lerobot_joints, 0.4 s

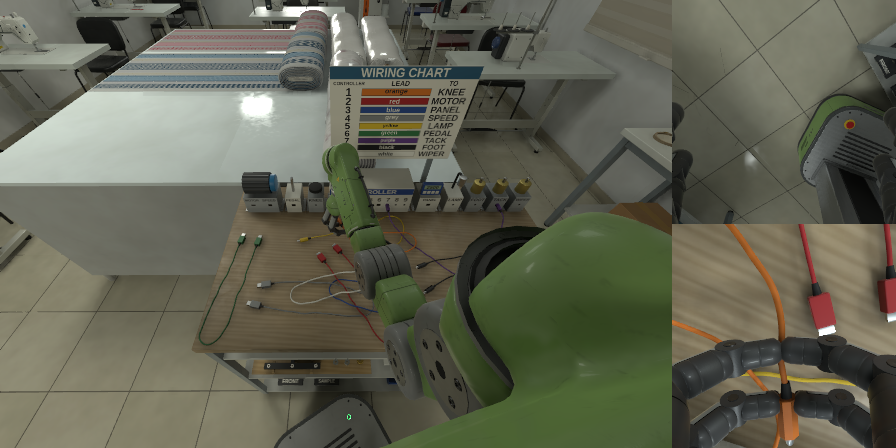R joints 15 14 50 42 117 150 20, 546 -324 57, -12 1 -99, 12 99 0, 0, tips 18 -7 131, 18 5 132, -18 13 128, -18 -10 129. L joints 54 -20 59 74 61 -149 119, 299 499 26, 0 0 -100, 38 -93 0, 126, tips 18 74 147, 18 -74 147, -18 -74 147, -18 74 147. Torso joints 720. Base. Head -30 50. Camera 100 -38 712, 56 -32 -76, -50 -87 0
{"right_j1.pos": 14.8, "right_j2.pos": 14.2, "right_j3.pos": 50.4, "right_j4.pos": 42.3, "right_j5.pos": 116.8, "right_j6.pos": 150.3, "right_j7.pos": 19.8, "right_grip.pos": 0, "right_thumb_x.pos": 17.9, "right_thumb_y.pos": -7.3, "right_thumb_z.pos": 131.2, "right_index_x.pos": 18.4, "right_index_y.pos": 5.1, "right_index_z.pos": 131.5, "right_middle_x.pos": -18.4, "right_middle_y.pos": 12.6, "right_middle_z.pos": 128.2, "right_ring_x.pos": -18.4, "right_ring_y.pos": -9.7, "right_ring_z.pos": 128.8, "left_j1.pos": 54.1, "left_j2.pos": -19.9, "left_j3.pos": 59.3, "left_j4.pos": 73.9, "left_j5.pos": 61.0, "left_j6.pos": -149.2, "left_j7.pos": 119.3, "left_grip.pos": 100, "left_thumb_x.pos": 18.4, "left_thumb_y.pos": 74.0, "left_thumb_z.pos": 146.6, "left_index_x.pos": 18.4, "left_index_y.pos": -74.1, "left_index_z.pos": 146.5, "left_middle_x.pos": -18.4, "left_middle_y.pos": -74.1, "left_middle_z.pos": 146.5, "left_ring_x.pos": -18.4, "left_ring_y.pos": 74.1, "left_ring_z.pos": 146.5, "t1.pos": 719.6, "forward.pos": 0.0, "left.pos": 0.0, "turn_left.pos": 0.0, "pan.pos": -30.0, "tilt.pos": 49.7}

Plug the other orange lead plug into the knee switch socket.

{"right_j1.pos": 9.0, "right_j2.pos": 31.7, "right_j3.pos": 29.1, "right_j4.pos": 43.8, "right_j5.pos": 123.7, "right_j6.pos": 146.4, "right_j7.pos": 50.1, "right_grip.pos": 0, "right_thumb_x.pos": 18.9, "right_thumb_y.pos": 10.7, "right_thumb_z.pos": 117.2, "right_index_x.pos": 18.4, "right_index_y.pos": -21.2, "right_index_z.pos": 109.3, "right_middle_x.pos": -18.4, "right_middle_y.pos": -9.3, "right_middle_z.pos": 114.0, "right_ring_x.pos": -18.4, "right_ring_y.pos": 13.2, "right_ring_z.pos": 113.6, "left_j1.pos": 54.1, "left_j2.pos": -20.0, "left_j3.pos": 59.4, "left_j4.pos": 73.9, "left_j5.pos": 61.1, "left_j6.pos": -149.3, "left_j7.pos": 119.3, "left_grip.pos": 100, "left_thumb_x.pos": 18.4, "left_thumb_y.pos": 74.0, "left_thumb_z.pos": 146.6, "left_index_x.pos": 18.4, "left_index_y.pos": -74.1, "left_index_z.pos": 146.5, "left_middle_x.pos": -18.4, "left_middle_y.pos": -74.1, "left_middle_z.pos": 146.5, "left_ring_x.pos": -18.4, "left_ring_y.pos": 74.1, "left_ring_z.pos": 146.5, "t1.pos": 719.6, "forward.pos": 0.0, "left.pos": 0.0, "turn_left.pos": 0.0, "pan.pos": -30.0, "tilt.pos": 49.7}
